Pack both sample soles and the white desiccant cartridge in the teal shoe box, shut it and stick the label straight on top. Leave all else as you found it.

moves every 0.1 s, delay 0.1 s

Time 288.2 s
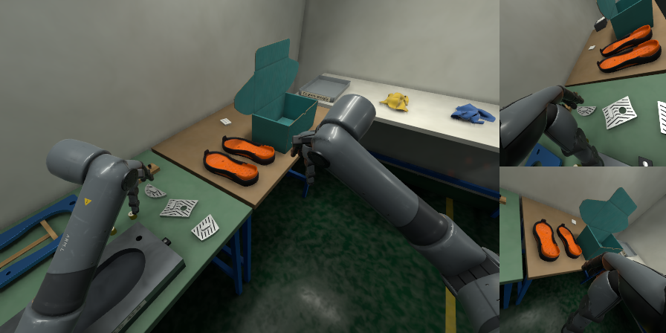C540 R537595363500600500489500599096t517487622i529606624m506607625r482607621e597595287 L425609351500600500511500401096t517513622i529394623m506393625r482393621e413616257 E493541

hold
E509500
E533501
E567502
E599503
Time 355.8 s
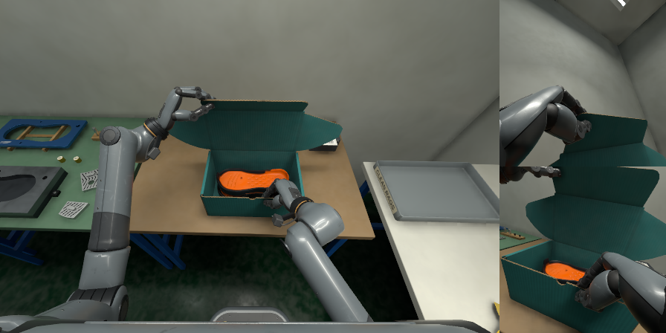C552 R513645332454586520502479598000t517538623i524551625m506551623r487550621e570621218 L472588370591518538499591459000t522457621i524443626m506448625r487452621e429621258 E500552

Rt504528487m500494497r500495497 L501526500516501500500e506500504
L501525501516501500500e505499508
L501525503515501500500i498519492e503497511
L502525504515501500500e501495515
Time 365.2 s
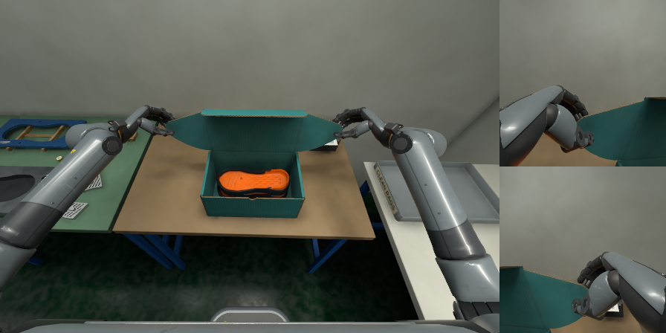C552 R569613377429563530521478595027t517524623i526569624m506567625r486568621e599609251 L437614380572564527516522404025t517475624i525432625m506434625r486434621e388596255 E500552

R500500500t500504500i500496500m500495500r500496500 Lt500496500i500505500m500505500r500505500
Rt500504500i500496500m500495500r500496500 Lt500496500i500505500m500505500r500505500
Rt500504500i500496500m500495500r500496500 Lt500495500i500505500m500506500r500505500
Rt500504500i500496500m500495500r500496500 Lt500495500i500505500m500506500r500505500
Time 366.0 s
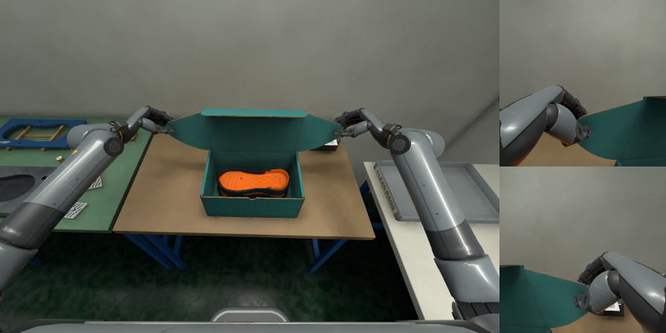C552 R569613377429563530521478595008t517533623i525559624m506555625r486558621e599609251 L437613380572563527516522404002t517464624i524444625m506447625r487446621e388596255 E500552

Rt500504500i500496500r500496500 Lt500499499i500502499r500504500
Rt500504500i500496500r500496500 Lt501488496i500505498m500504498r500502499
Rt500499500i500496500r500496500 Lt503478491i499510495m500507496r500504498
Rt500499500i500496500m500499499r500497500 Lt504470486i499514493m500509494r500505498
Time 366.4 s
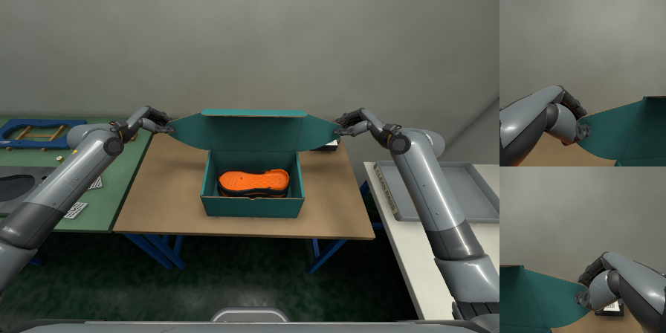C552 R569613377429563530521478595002t517535624i524555625m506552625r487554621e599609251 L437613380572564527516522404000t517462623i524447624m506448625r487448621e388596255 E500552

Rt500507498i500498499m500497498r501494500 Lt504472487m500509495r500504498
Rt502519493i499493496m500494497 Lt504472487i499514494m500510495r500504498
Rt503528488i499488494m500492496 Lr500505498
Rt504529487i499486493m500491495r500495497 Lr500504498
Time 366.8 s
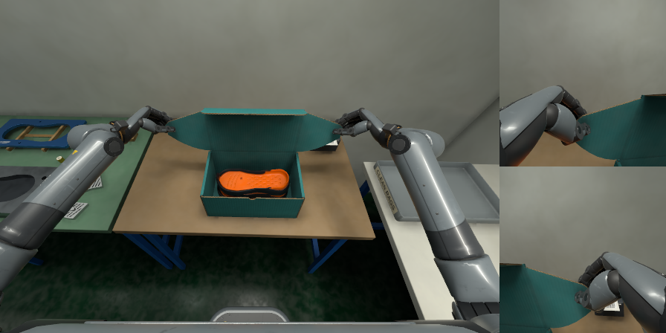C552 R569613377429563530521478595000t517538623i524553624m506551625r487550622e599609251 L437614380572563527516522404000t517461623i524447624m506448625r487449621e388596255 E500552

Rt503527488r501494497 Li499515493
hold
R501499500
Rt504526488
L498499499
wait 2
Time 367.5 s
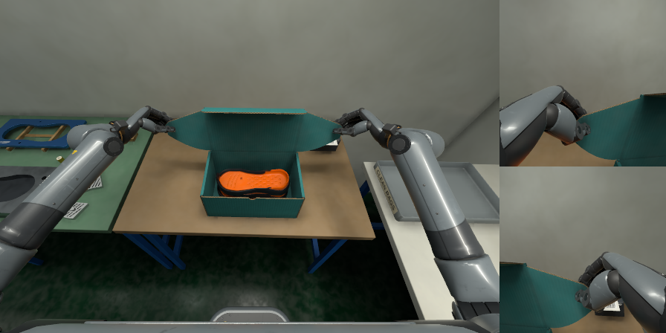C552 R569613377429563530521478595000t517538623i524553624m506551624r487550621e599609251 L437613379573563527516522404000t517461623i524447624m506449625r487449620e388596255 E500552

L499500500
R501500495499504500500 L499500496499496500500
R500500487498511500500 L500500488498489500500
R498499481497517500500 L502500480498484500500
R497499478497519501500 L503500477497482500500
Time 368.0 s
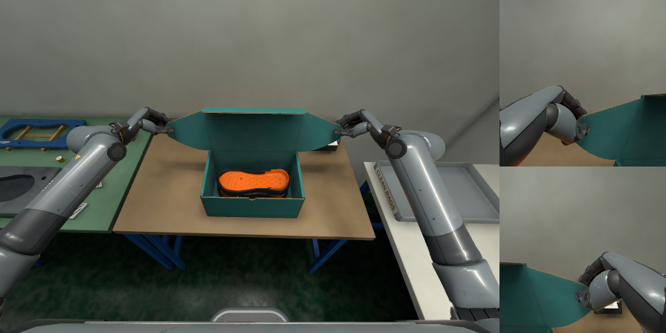C552 R568614374432564536530480593000t517538623i524553624m506551624r487550622e594613245 L437613376570564533526520406000t517461623i524447624m506448625r487448621e393602248 E500552

R495499478496518502500i499487494m500491496r501493496 L505500478496482499500
R493499478496518502500 L506500479496482498500
R489499478495518502500 L509500478495482498500
R486499478493518504500 L512500477493483497500
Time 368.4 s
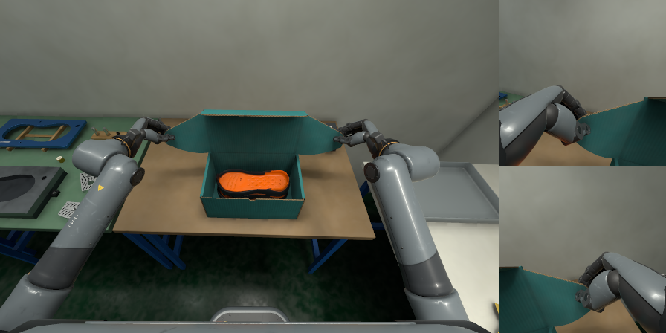C552 R566613365442565550555485582000t517538623i524552623m506552625r487552622e578621236 L439613368560565547550515415000t517462623i524448624m506448625r487447621e407615238 E500552

R484499479492517505500e463509490 L514500477492483495500
R482500480492516506500e474505491 L516501479492484494500
R480500482493515507500e483503493 L519501481493485494500i499513494
R479500484494515508500i499489495e487502495 L521501482493485494500
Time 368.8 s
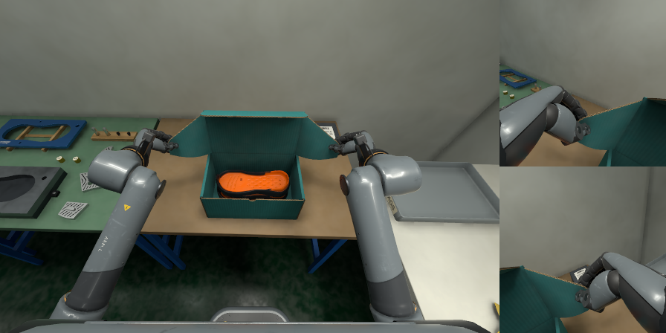C552 R560613356451567556574498567000t516538623i524552623m506552625r487551622e567624231 L444613359552567553570503429000t517462623i524448624m506448625r487448621e422621234 E500552

R478500486495515508500e489501498 L522501485494485493500
R477500488495514508500e491501501 L523501487495485492500e526506501
R476500490496514509500e492501505 L524501489496486492500e516503504
R475500493497514509500e492501507 L525501491496487491500e510502507
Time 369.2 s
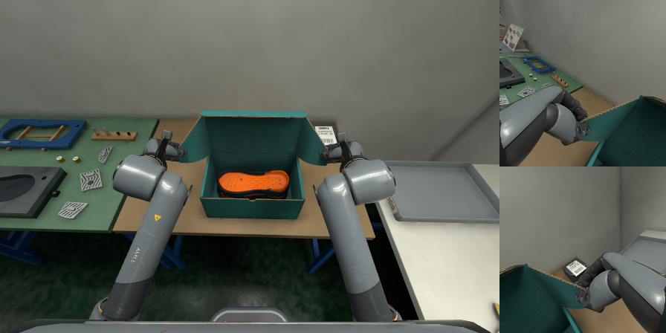C552 R552613350457566562587510549000t516537623i524551623m506551625r487551621e562624231 L453613352546566560584490447000t517462623i524449623m506448625r487449620e432624234 E500552

R480500495497510507500e494501508 L520501494497490493500e506501507
R489500498498504504500t505528487i499491496e497501505 L511501498499495496500t505471487i499511495r500502499e503501504
L504501500
R499500500500500501500
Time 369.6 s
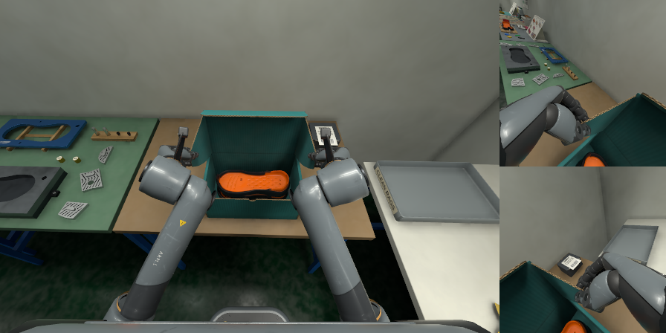C552 R546613348461565565591518537000t517537623i524551623m506551625r487550621e561625233 L459613350543564564589482458000t517463623i524449623m506448625r487449620e434624236 E500552

hold
hold
R505499500500496500500t502515495i500495498m500495498r500497498e512499499 L495500501500504500500t502484495i500506498m500505498r500501500
R511498500501492499500t499500500i500499500m500499500r500500501e523497497 L489499501500508502500t499500500i500501500m500501500r500500501
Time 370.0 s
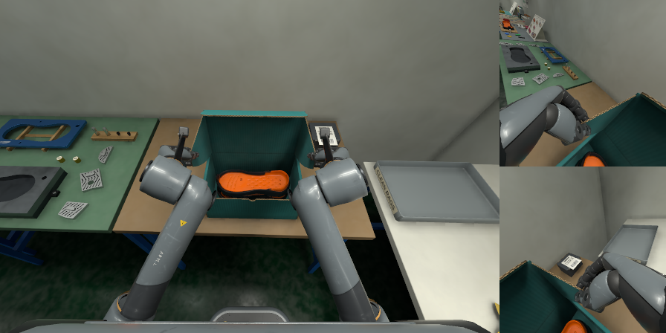C552 R547613349460565565590517539000t517537623i524551623m506551625r487550621e563624233 L458613351544565563588483456000t517463624i524448624m506448625r487449620e433624236 E500552

R514496500501490498500t500499500i500501500m500501500r500501500e525496495 L486497500501510503500t500501500i500499500m500499500r500499500
R516495499501490497500t500499500i500502500m500502500r500502500 L484495500502511503500t500501500i500498500m500498500r500498500
R517494498501490496500t501499500i500503500m500503500r500503500 L482494499502510503500t500501500i500497500m500497500r500497499
R518493498502490496500t501498500i500503500m500503500r500503500 L480492499502510503500t500502500i500497500m500497500r500497500
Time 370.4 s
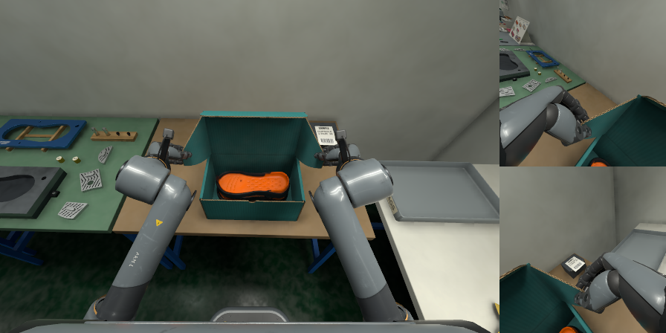C552 R553612348453566559584512552003t516534624i524553623m506554625r487552621e573622230 L451612350549566557581488443003t516465624i524446624m506446625r487447620e425622233 E500552

R520490499503490496500t500493500i501510501m500512500r499513500 L479489500502510504500t500507499i501491500m500489499r499490500
R523489499503491496500t500488499i501515501m500511499r498517500 L477488500503509504500t500512500i501486501m500488500r499490500
R525487499503491496500t500484500i502518501m500514499r498520500 L476487501504509504500t500516500i502483501m500486499r499486500
R525488501503491495500t500482500i502520501m500514500r498519500 L475488502503510504500t500518500i502480501m500486500r499485501
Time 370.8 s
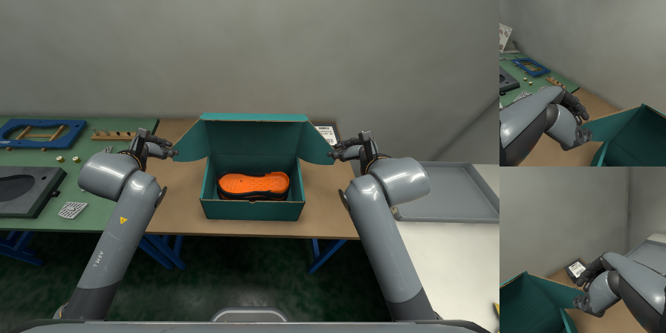C552 R562607348449566555576505564027t517523623i525568624m506566624r485569621e582619228 L442607350554566552573495432027t516476624i525433625m506433625r486436620e415619231 E500552

R525493506503490496500t500482500i502520500m500516500r499513500 L475493507503510504500t500518500i502481500m500485500r498481501e474487500
R524500512502490497500t500488500m500516500r499512500 L476500513502510504500i501486500m500484501r499486501
R523506518501491497500i501507500m500512500r499508500e524488507 L478506520501509503500m500488500r499487500
R521511522501491498500 L480510524501509502500
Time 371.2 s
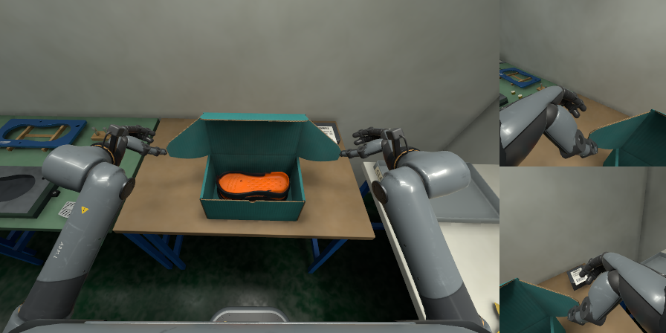C552 R572606353445567549566499575063t517507624i527587624m506585624r484585621e592615229 L432606356557568546562501421062t516493624i527414625m506415625r484417621e405614233 E500552

R521513523501491498500 L481512524501509501500
R520512523501491498500 L481512524501509501500
R519512523500491498500 L482513524501509501500
R515513524500491499500 L486513524501509502500
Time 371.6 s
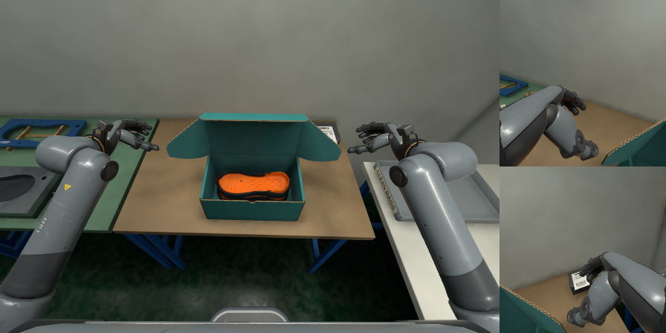C552 R580611362440568541554497584065t517506624i527587625m506587625r484587621e600609236 L424612366562568538550503413065t516494624i527413625m506412625r484412621e398609240 E500552

R503511523501492499500 L498511523500508502500
R490509521501492498500 L512510521500508502500
R480507516500493498500 L521507515501507501500
R477505512500495499500 L524504510501505501500
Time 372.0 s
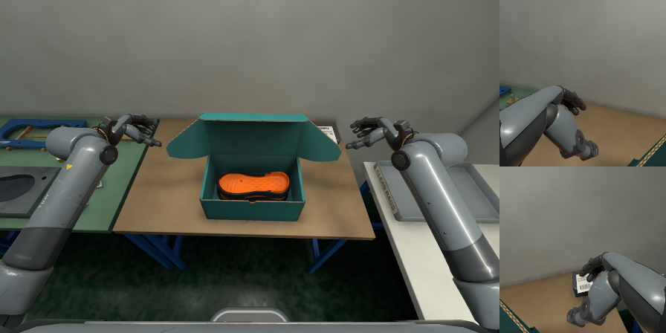C552 R577616371437569534544496590065t517506624i527587625m506587625r484587621e603607244 L428616374565569531539505408065t516494624i527413625m506412625r484412621e396606248 E500552

R478503508501497499500 L521502507500503501500
R483501506501497499500 L516502505500503501500
R490501503 L510501503
hold
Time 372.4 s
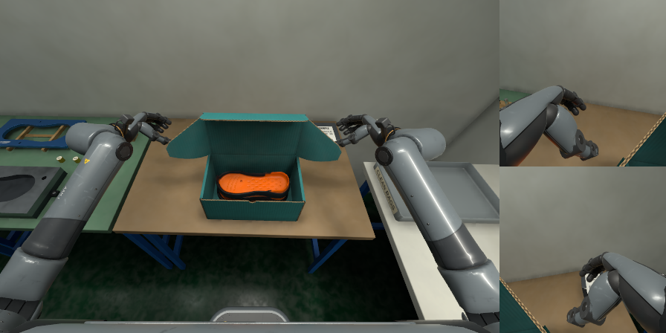C552 R570617374436570532540495592065t517506624i527587625m506587625r484587621e601608248 L435617377565570528535505406065t516494624i527413625m506412625r484412621e398607253 E500552

hold
hold
hold
R495499488501498502500t500497500i500503500m500503500r500503500 L506500488501503498500t500504500i500496500m500496500r500496500
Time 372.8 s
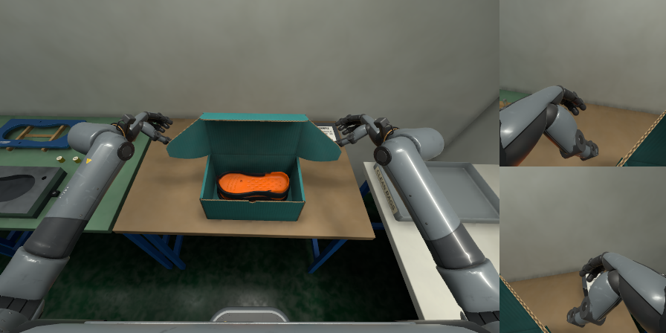C552 R570616373436569532539495592065t517506624i527588625m506587625r484588621e601608248 L435617376566570528534506406065t516494624i527413625m506412625r484412621e399607253 E500552

R489499477502495503500t500492500i501508500m500509500r499509500 L513499478502506497500t500509500i501490500m500491500r499491500
R485498477503494503500t500487500i501513500m500514500r499512500 L515498478503507497500t501514499i501485500m500486500r499489500
R484497484503493503500t500484498i501512499m500516500r499513500 L515497483503507497500t501515498i501488499m500484500r499488500
R482498491503492503500t501486497i501508499m500512500 L517499490503507497500t501513497i501493499
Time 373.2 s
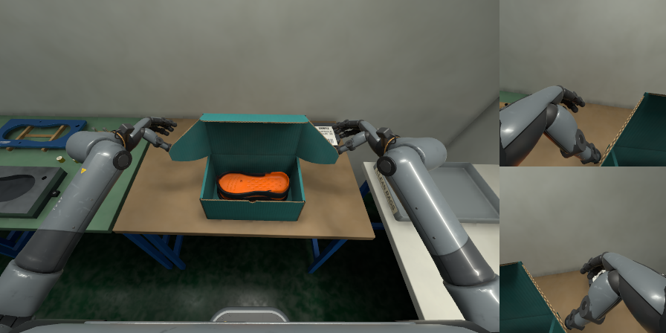C552 R564616366430566529532492594090t516494624i528600625m506601625r483600622e601608242 L441616369571566525526508404092t517507623i529398625m506399625r483401621e397608247 E500552

R481499496503492503500t501490497i501506499r499507499 L518499496503508497500t501510497i500496499r499493500
R481499501504492503500t501493498 L519499500503508497500t501507498r500495500
R480497504504491503500t501495498 L520497503504508496500
R480496506505491503500t501498499 L521497505505509496500
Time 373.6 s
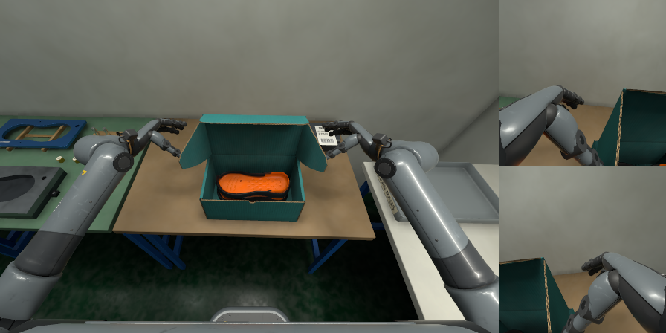C552 R556615365424561523521488597096t516483620i529605624m506607625r482606621e602608243 L450615367576562519515512402096t517517620i529396624m506393625r482393621e397607247 E500552

R482496507506491503500t501500500 L519496506506510496500t501499500
R483496507507491504500t501502501 L517496506506510496500t501498501
R484496505507490504500t501503502 L517496504506510496500t501497501
R483495502507488504500t501504502 L517496501507512496500t501496502
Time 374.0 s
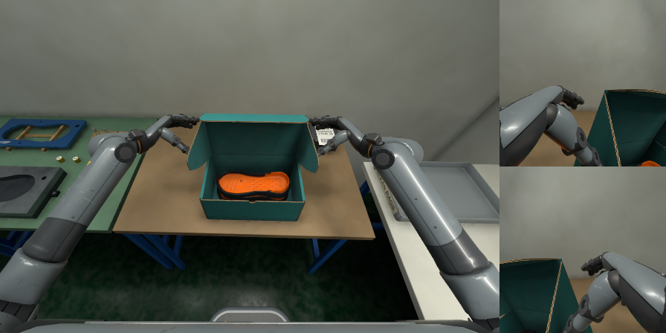C552 R548613367418555518507479598096t517483620i529604624m506607625r482606621e602607248 L458613369582556512501520402096t517517621i529396624m506393625r482393621e397606253 E500552

R482495500507487504500 L518495499507513495500
R481495500507486504500t502504502 L519494499507514495500t500496501
R481494500507486505500 L519494499507514495500
R486495499507488505500t502503501 L515495498507512495500t501497501
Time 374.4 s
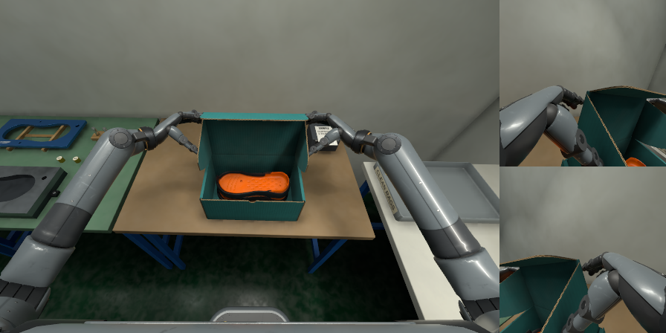C552 R540610367413549506489469594096t517486622i529604624m506607625r482606621e600607254 L466611369587549501483532407096t516513621i529396624m506393625r482393621e400606259 E500552

R491497496507491504500 L509497495507509495500
R495499489510494503500i500502499 L504499489509506496500
R497501482513496503500t501503501 L502502482512504496500i500498499
R497504478516497503500i500503499 L501505478515503497500
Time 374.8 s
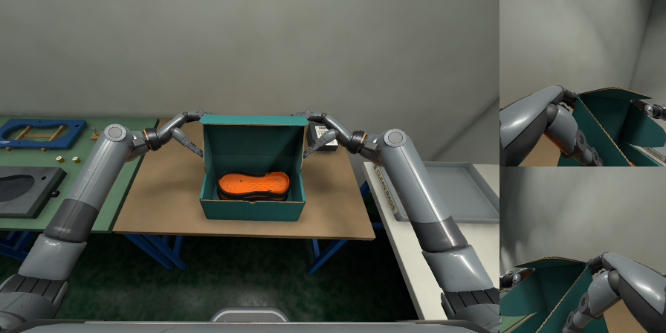C552 R537610363410544503481455587096t517487622i529604624m506607625r482606621e595611253 L468610364590544498476546414096t516513622i529395624m506393625r482393621e405610257 E500552

R497507478517497502500 L501508477517503497500t502497500
R498510480517498501500 L501510479517502498500i500497499
R499511482516499501500t500502501i500502499 L501511482516502498500i500496499
R500512483516499501500 L500512483516502499500t501497501
